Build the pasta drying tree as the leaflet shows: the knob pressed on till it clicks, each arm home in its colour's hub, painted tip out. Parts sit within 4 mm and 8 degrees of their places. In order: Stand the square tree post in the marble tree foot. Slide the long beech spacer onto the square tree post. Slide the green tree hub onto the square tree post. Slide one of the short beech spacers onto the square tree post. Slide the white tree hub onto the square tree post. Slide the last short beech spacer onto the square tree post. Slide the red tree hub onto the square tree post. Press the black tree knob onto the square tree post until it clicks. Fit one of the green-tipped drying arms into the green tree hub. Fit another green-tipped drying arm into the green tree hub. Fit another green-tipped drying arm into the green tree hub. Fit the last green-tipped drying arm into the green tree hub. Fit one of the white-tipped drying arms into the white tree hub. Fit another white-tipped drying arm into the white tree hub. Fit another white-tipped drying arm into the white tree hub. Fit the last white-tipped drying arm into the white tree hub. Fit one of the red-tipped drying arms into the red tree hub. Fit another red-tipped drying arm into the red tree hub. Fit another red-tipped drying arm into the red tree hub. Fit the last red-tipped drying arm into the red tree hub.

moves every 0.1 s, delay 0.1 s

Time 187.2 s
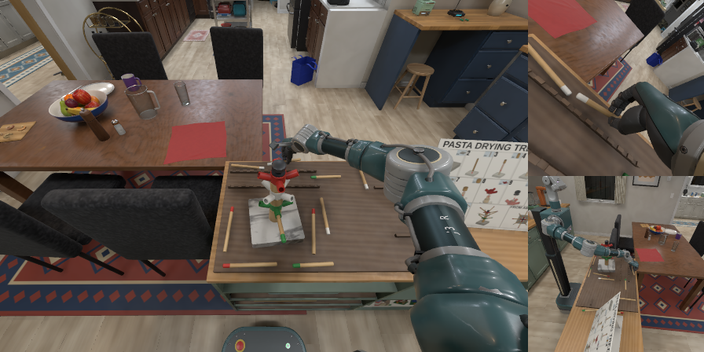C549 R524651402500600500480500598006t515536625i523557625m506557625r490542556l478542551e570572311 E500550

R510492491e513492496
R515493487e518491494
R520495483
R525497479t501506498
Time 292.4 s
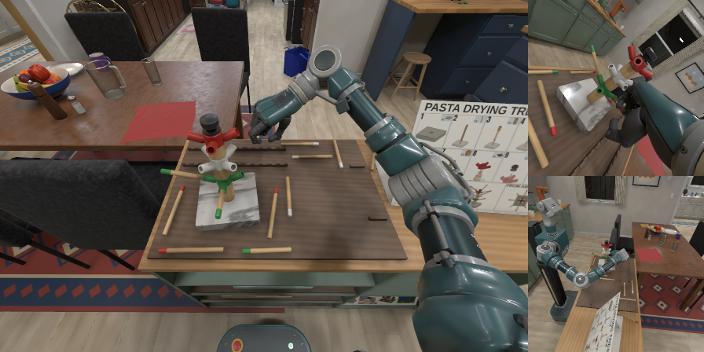C549 R500587352468595500422473444012t518528607i518565608m507544574r490540565l479539559e577576307 E500550

R499528448509471500500e509518488
R489532449509471501500
R484534450510471501500
R483534449509472501500
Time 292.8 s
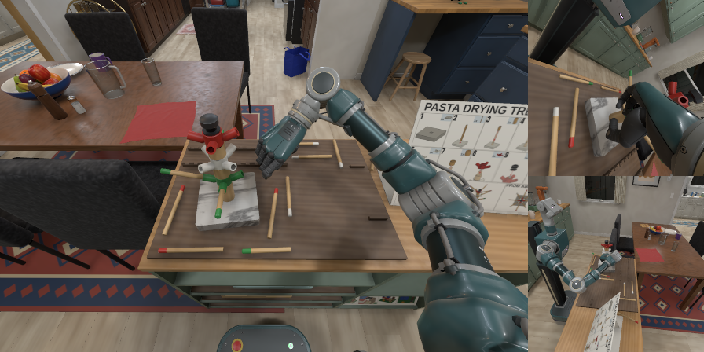C549 R503597333467595500450482415012t518528607i518565608m507544574r490540566l479539559e581582302 E500550

R483534448509472500500
R483535448508475500500
R483535449508477500500
R486533455506482500500e494517493
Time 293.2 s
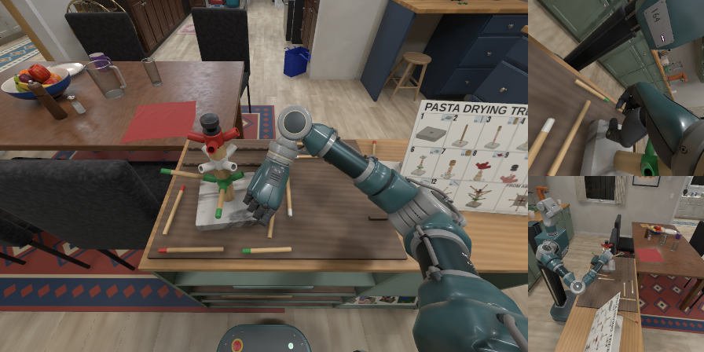C549 R496611313467594500485494401012t518528607i518565608m507544574r490540566l479539559e578591300 E500550

R491530465504488500500e497514493
R495522478501494500500e500510493
R498511490500497500500
hold
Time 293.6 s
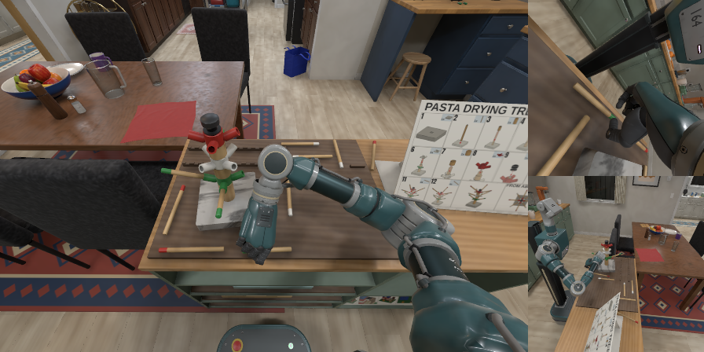C549 R493623299467594499504501400012t518528607i518565608m507544574r490540566l479539559e577597297 E500550

hold
R499499499
R499501499
R499508499501501500500
R500515499
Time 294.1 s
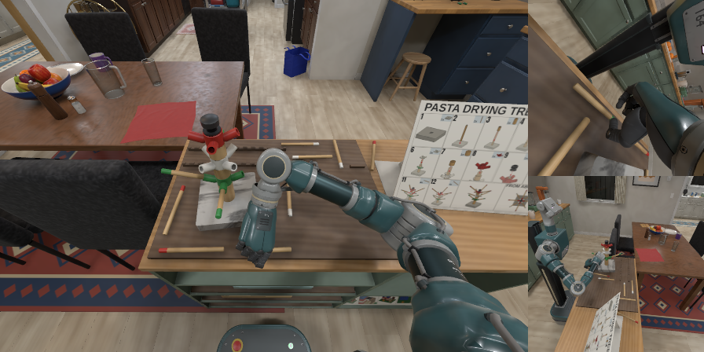C549 R492624298467594499505500400012t518528607i518565608m507544574r490540566l479539559e576598297 E500550

R500516498
R500513498
R499507499
hold
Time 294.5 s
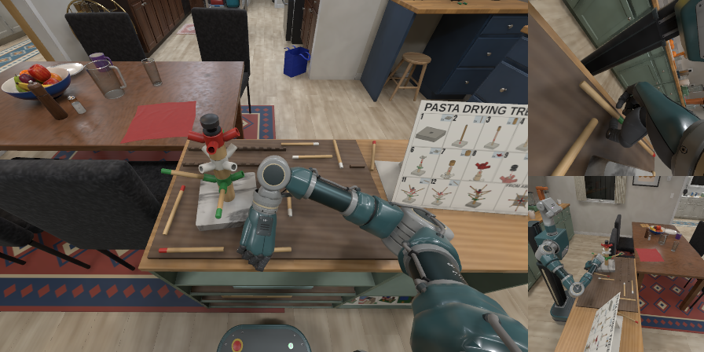C549 R492629298467594500504501400012t518528607i518565608m507544574r490540566l479539559e577600295 E500550

hold
Rt500505500i501495500
hold
Ri501495500
Rt500502500i500495500
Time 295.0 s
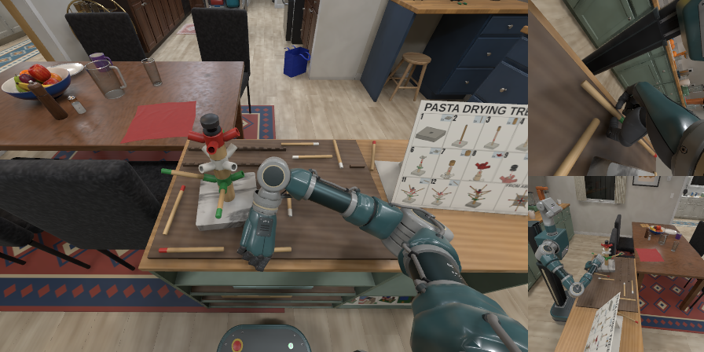C549 R492630298467594500504501400007t518531607i518562608m507544574r490540566l479539559e577600295 E500550

Ri500495500
Rt500502500i500495500
Rt500503500i500499500
Rt500501499i500498499
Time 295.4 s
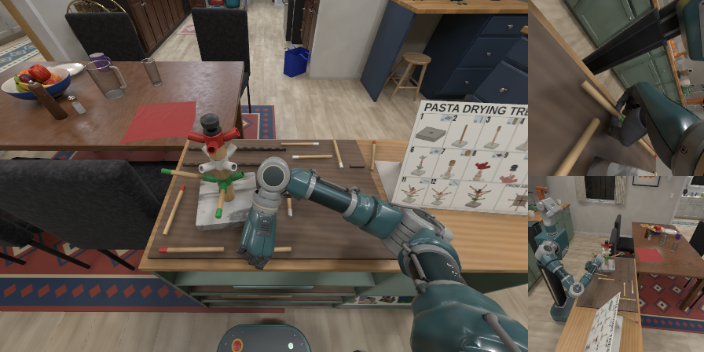C549 R492630298467594500504501400003t518533607i518557608m507544574r490540566l479539559e577600295 E500550

Rt500503497i501496497m500500497r500501498l500500498
R499501499t501506496i502493496r500500497
Rm500500497l501500497
Rt501505498i501494498m500500497r500500497
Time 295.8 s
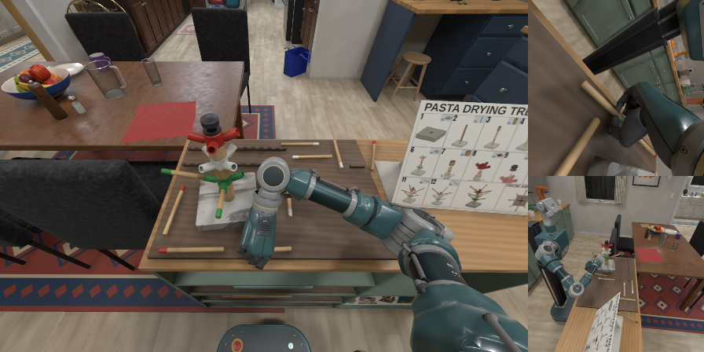C549 R492630298467594500504501400001t518534606i519557607m507544572r490540564l479539558e577600295 E500550

Rt500505498m500500497r500500497l501501497
Rt500506497i500493497m500500497
Rt500507496m500500497r499500497l500500498
R499499499t500507497m500500497l500500498
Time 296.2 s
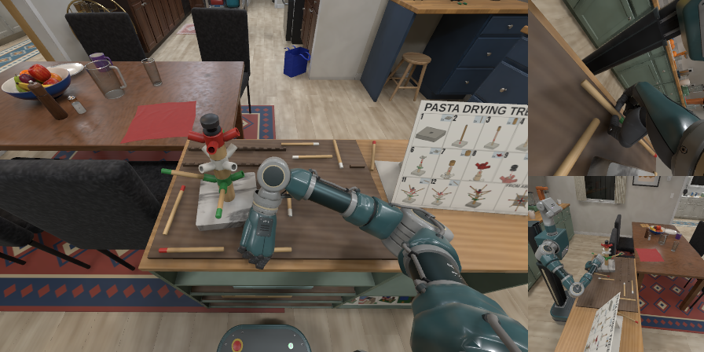C549 R492630298467594500504501400001t518534606i519556608m507544569r491540561l479540555e577600295 E500550

R499493499m500500497r500501497l500500498
R500485497t500506498i501494497m500500497r500501498l500501498
R505477487t501503499i501496498m500500497
R511474474m500501499r499502499l500501499
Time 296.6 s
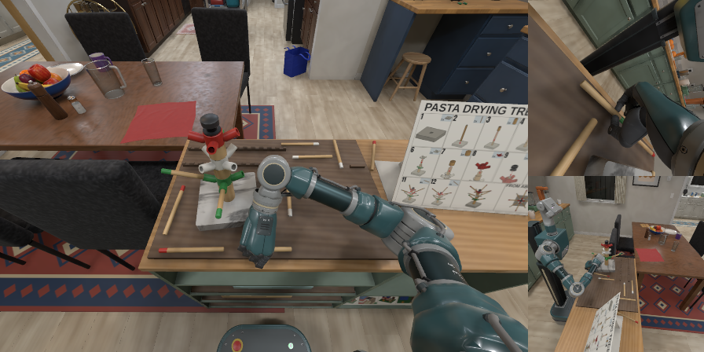C549 R492627298467594500504501400001t518534606i518556608m507544565r490541558l479540552e577599295 E500550

R519481459l500501500
R523491451
R517498464500500500500t500504498i501495497
R506500484t500505498i501494497m500500499
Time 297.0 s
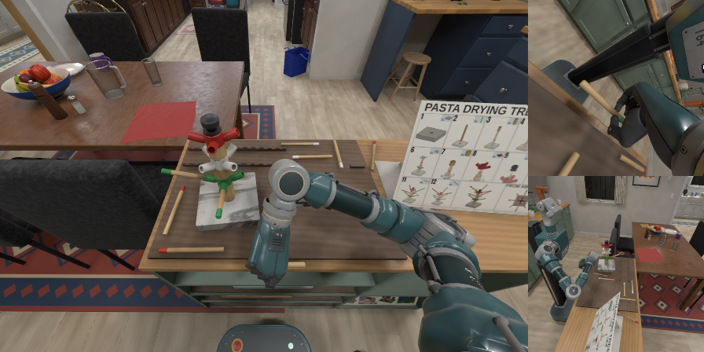C549 R499620284467594500504502400002t518534606i519556608m507545564r490542557l478541552e585598291 E500550

Rt500506497i501493496r500501499l500500499
Rt500503498i501496497
Rt500503499i500497498
Rm500500501r500499501l501500501
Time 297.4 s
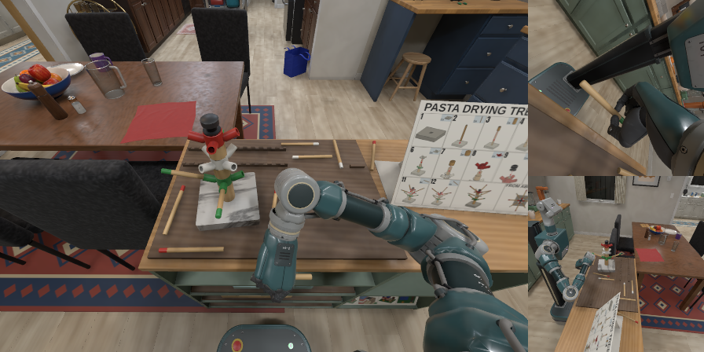C549 R501620280467594500504502400002t518534606i519556608m507545563r490543556l478541551e587598289 E500550

R499498502500502501500
R495490513501509508500i501496498m500500502
R491482526503518516500
R489479530504524521500
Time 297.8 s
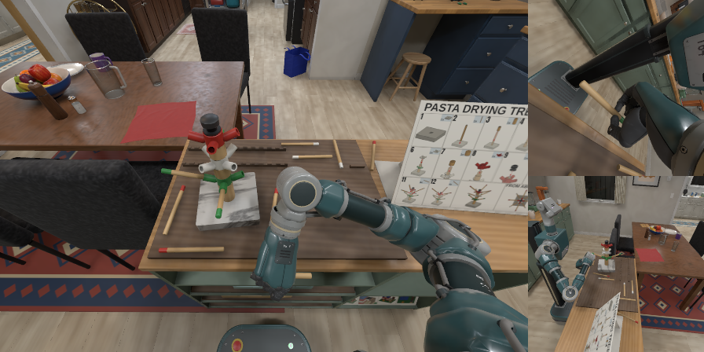C549 R500619282463593502499502400002t518534606i519556608m507545564r490542557l478541552e589598288 E500550

R489480529505527523500
R490482525505528524500t501504498i501495497m500500499
R491483523505528524500t501505498i501494497r500501499l500500499
R491485522505528524500t501506497i501493496m500500498
